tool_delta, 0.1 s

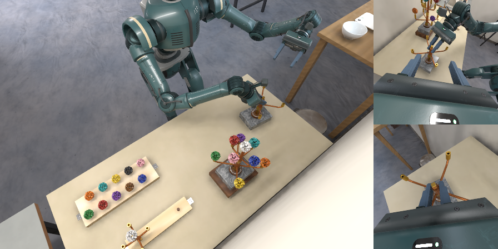R 327 798 623, 71 68 17, 23 0 -97, 17. L 411 675 747, -56 49 -67, -77 -1 64, 70. Base. Camera 945, -2 85 53, 100 3 0

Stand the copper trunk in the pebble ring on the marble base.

R499500500500500501491 L500500500 B500500500
